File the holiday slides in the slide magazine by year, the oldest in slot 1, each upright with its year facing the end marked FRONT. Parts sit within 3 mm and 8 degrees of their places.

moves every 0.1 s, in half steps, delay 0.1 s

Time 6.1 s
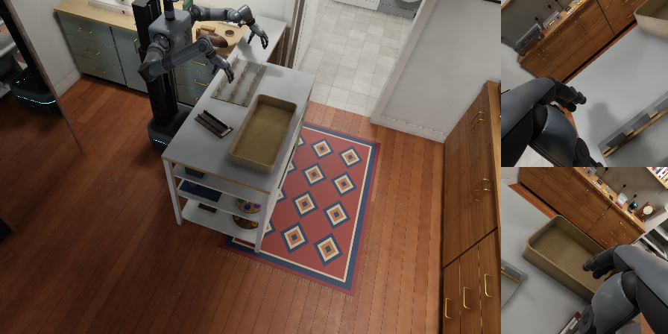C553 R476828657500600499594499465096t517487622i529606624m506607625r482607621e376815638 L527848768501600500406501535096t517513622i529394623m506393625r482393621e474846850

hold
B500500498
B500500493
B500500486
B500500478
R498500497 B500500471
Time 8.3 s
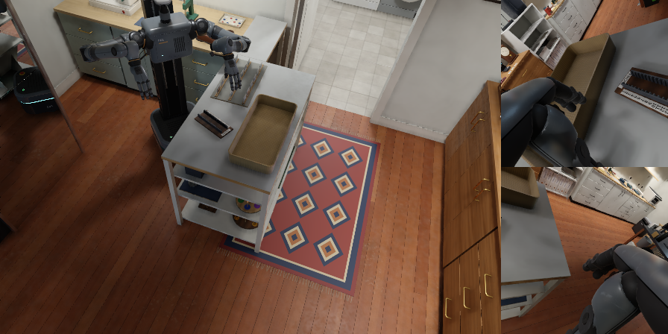C553 R369829618500600499544500410096t517487622i529606623m506607625r482607621e284815675 L483848663500600499457501590096t517513622i529394623m506393625r482393621e503846758

R500498500 B500500414
B500500416
B500500418
B500500421
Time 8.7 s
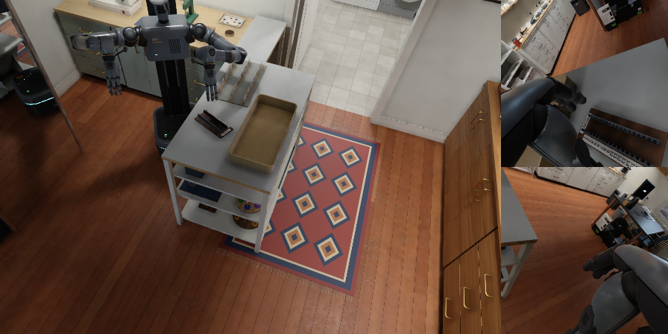C553 R331828624500600499520500402096t517487622i529606624m506607625r482607621e264815701 L453848639500600499481501598096t517513622i529394623m506393625r482393621e496846727

B500500424
B500500428
R502500502 B500500432
B500500437
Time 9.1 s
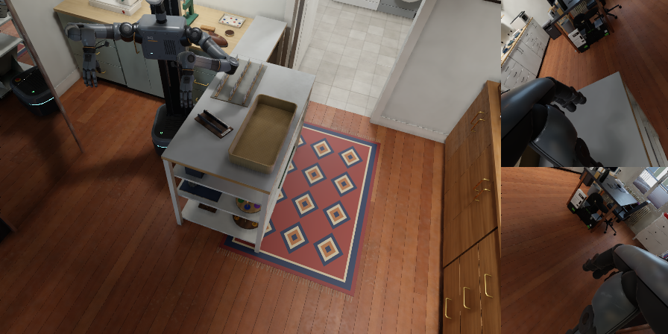C553 R299828638500600500497500400096t517487622i529606623m506607625r482607621e251815728 L421848625500600499504501600096t517513622i529394623m506393625r482393621e483846700

L503500501 B500500442
R502498499 B500500448
B500500453
R502500499 B500500460
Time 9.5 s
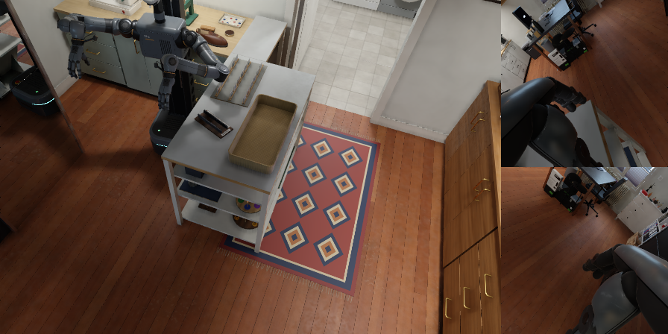C553 R278828653500600500479499402096t517487622i529606624m506607625r482607621e246815751 L395848619500600499521501598096t517513622i529394623m506393625r482393621e469846682

L502500499 B500500466
B500500473
B500500479
R502500499 L503500501 B500500486
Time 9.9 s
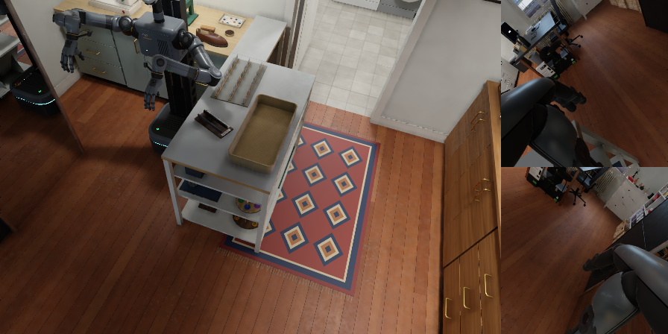C553 R266828664500600500469499405096t517487622i529606624m506607625r482607621e244815764 L379848618500600499532501595096t517513622i529394623m506393625r482393621e459846673

R503500498 L504500500 B500500493
hold
hold
hold
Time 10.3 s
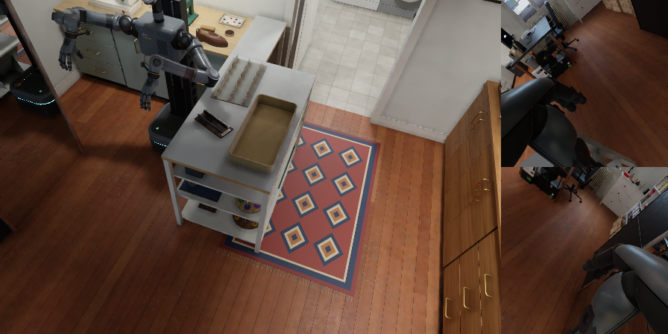C553 R263828667499600500466499406096t517487622i529606623m506607625r482607621e244815768 L375848618500600499534501594096t517513622i529394623m506393625r482393621e457846671

hold
hold
B502500500
B506500500
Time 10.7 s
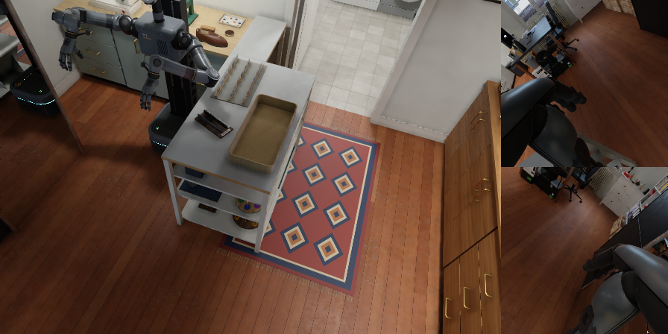C553 R263828667499600500466499406096t517487622i529606624m506607625r482607621e244815768 L375848618500600499534501594096t517513622i529394623m506393625r482393621e457846671

B512500500
B518500500
B525500501
B531500501
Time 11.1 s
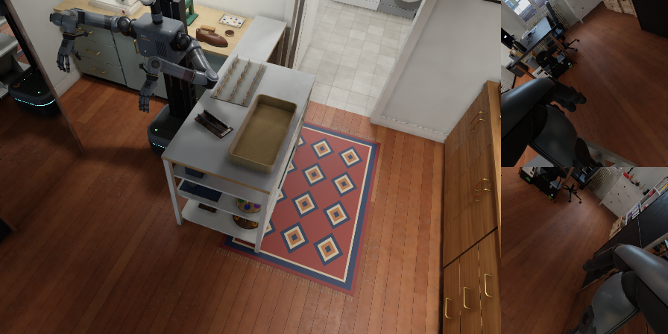C553 R262828662499600499466499406096t517487622i529606624m506607625r482607621e243815763 L374848612500600499534501594096t517513622i529394623m506393625r482393621e456846667

B536500501
B541500501
B546500502
B551500502
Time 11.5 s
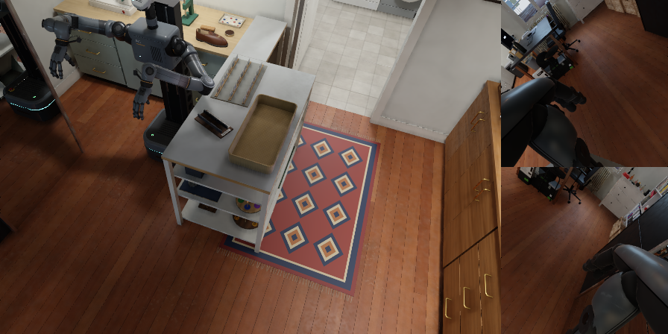C553 R256828646499600499467499406096t517487622i529606624m506607625r482607621e238815749 L369848597500600499534501594096t517513622i529394623m506393625r482393621e451846653

B555500502
B559500502
B563500503
B566500503
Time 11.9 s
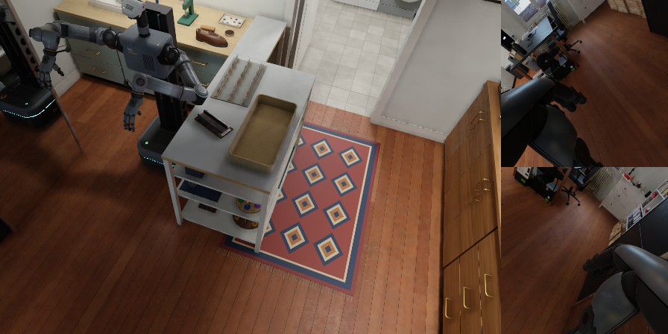C553 R249828622499600500467499406096t517487622i529606624m506607625r482607621e230815726 L361848574500600499533501594096t517513622i529394623m506393625r482393621e443846631

B569500502
B571500502
B572500502
B573500503
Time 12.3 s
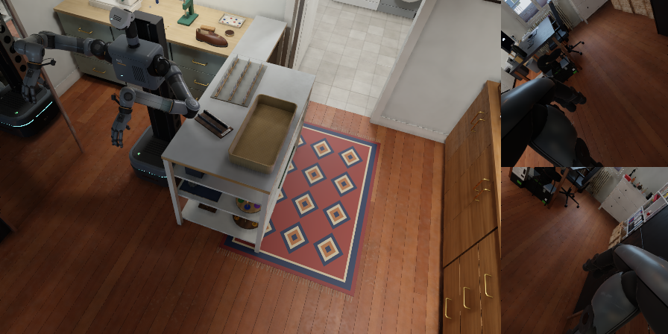C553 R239828593499600500468499405096t517487622i529606623m506607625r482607621e220815697 L352848545500600499533501595096t517513622i529394623m506393625r482393621e434846604

B574500503
B574501503
B574501503
B573500501
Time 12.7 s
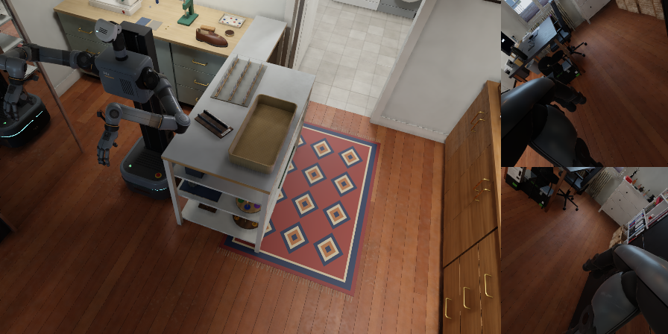C553 R230829562499600500469499405096t517487622i529606623m506607625r482607621e210815666 L344848515500600499532501595096t517513622i529394623m506393625r482393621e425846574

B571500499
B569500501
B567500503
B564500502
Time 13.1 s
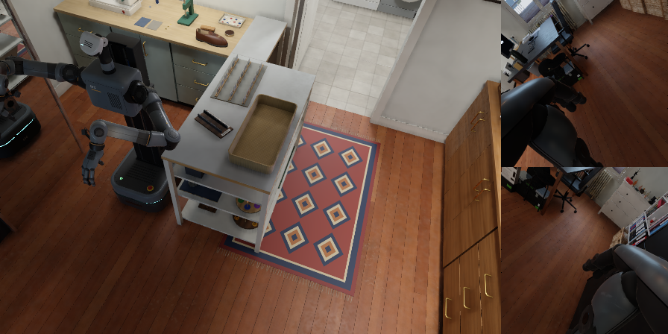C553 R221829532499600500469500405096t517487622i529606623m506607625r482607621e200815636 L334848486500600499531501595096t517513622i529394623m506393625r482393621e416846545

B561500502
B557500502
B553500502
B548500502
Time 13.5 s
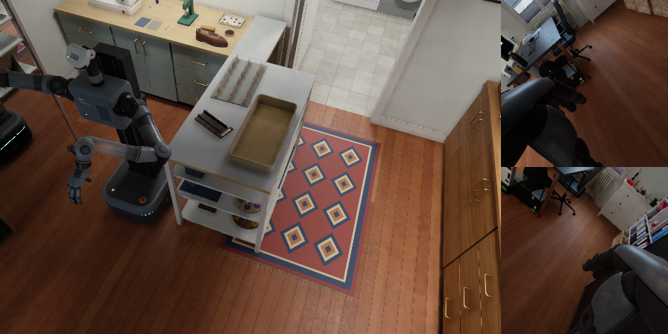C553 R213829507499600500469500405096t517487622i529606623m506607625r482607621e192815610 L327848461500600499531501595096t517513622i529394623m506393625r482393621e408846520

B543500502
B538500501
B533500501
B527500501
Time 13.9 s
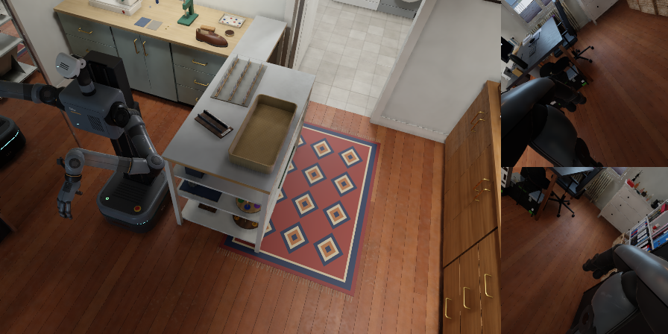C553 R208829489499600500470500405096t517487622i529606623m506607625r482607621e186815591 L322848444500600499530501595096t517513622i529394623m506393625r482393621e403846503

B521500501
B515500500
B509500500
hold
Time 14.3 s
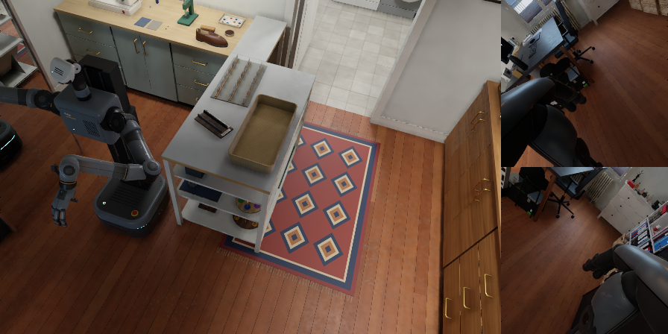C553 R206829481499600500470500405096t517487622i529606623m506607625r482607621e183815581 L320848436500600500530501595096t517513622i529394623m506393625r482393621e400846494

B503500504
B506500510
B511500519
B516501526
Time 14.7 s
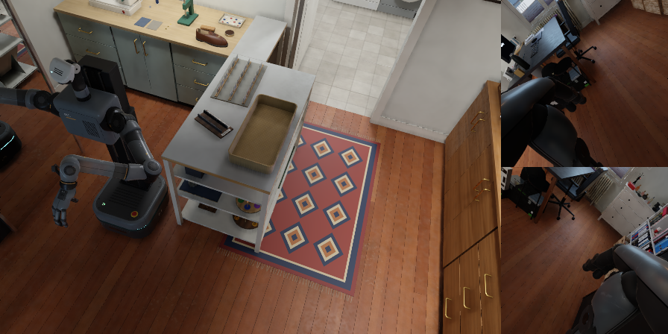C553 R207828478499600499472499404096t517487622i529606624m506607625r482607621e183815578 L322848435500600499529501596096t517513622i529394623m506393625r482393621e400846493

R502502495 L503504496 B520501533
R503500496 L504502498 B524501538
B528501543
R502500499 B532502550
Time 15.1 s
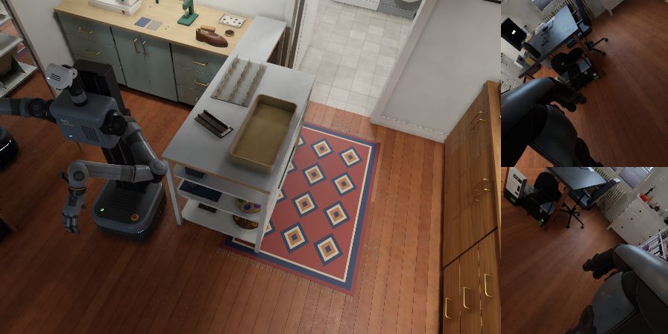C553 R217828458499600499482499402096t517487622i529606624m506607625r482607621e182815558 L336848428500600499519501598096t517513622i529394623m506393625r482393621e407847493

B535502556
L503502497 B538502560
B541503563
R502498499 B544503569
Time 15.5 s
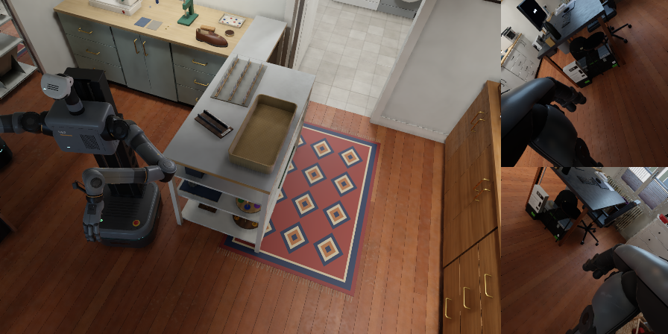C553 R237829428500600499499499400096t517487622i529606623m506607625r482607621e185815522 L360848418500600499501501600096t517513622i529394623m506393625r482393621e418846495

B547503573
B549504575
B550504579
L504500502 B551504581
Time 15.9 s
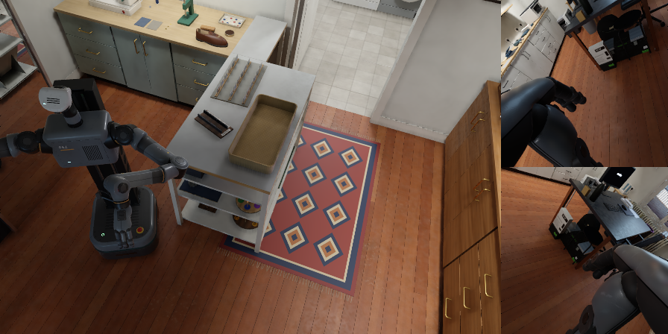C553 R271829395500600499521499402096t517487622i529606623m506607625r482607621e199815476 L392848413500600499479501598096t517513622i529394623m506393625r482393621e431846501

B553504581
R502500502 B554505583
B554505584
B553505583
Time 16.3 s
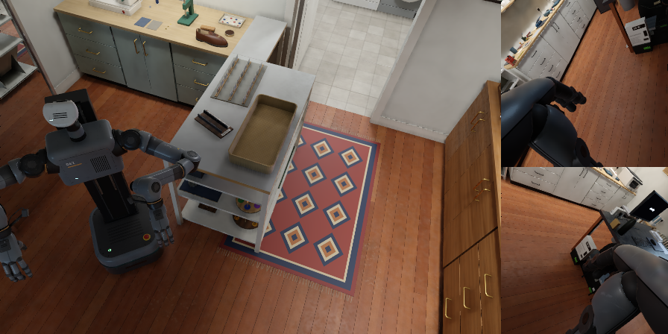C553 R317829368500600499545499411096t517487622i529606623m506607625r482607621e226815428 L430848416500600499455501589096t517513622i529394623m506393625r482393621e445846511

B553505582
B553505581
B552505579
B550504577
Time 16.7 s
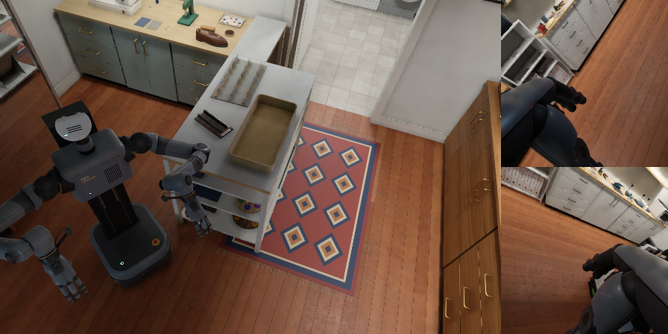C553 R368829353500600499566500425096t517487622i529606623m506607625r482607621e266815388 L465848428500600500434501575096t517513622i529394623m506393625r482393621e456846524

B548504575
B546504572
L499498502 B544504568
B541503563
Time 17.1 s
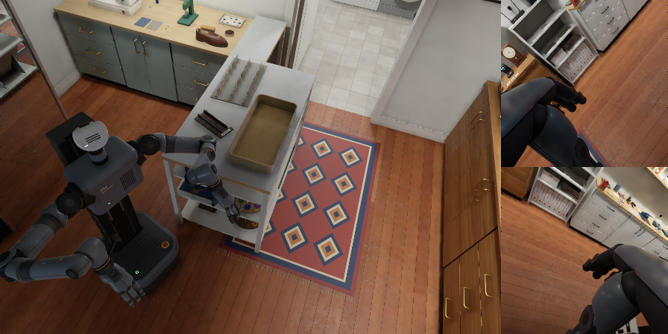C553 R416829351500600499582500442096t517487622i529606623m506607625r482607621e309815362 L494848446501600500419501558096t517513622i529394623m506393625r482393621e463846538

B538503557
R497498500 B535503552
B532502547
L497498500 B528502539
